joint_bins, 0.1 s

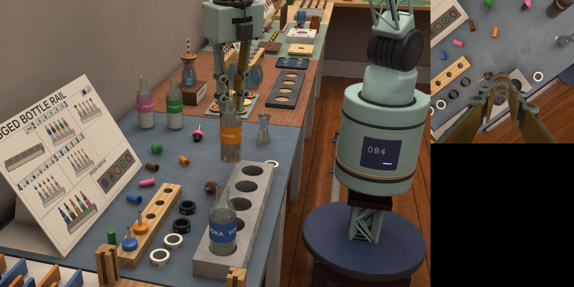R joints 34 27 97 -1 56 -78, 645 -419 240, -2 -1 -100, -70 71 1, 26. Torso joints 21. Base. Camera 1703 -175 665, -87 -23 -44, -26 97 0

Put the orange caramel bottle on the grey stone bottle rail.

124 131 122 128 131 132 20 128 128 128 128
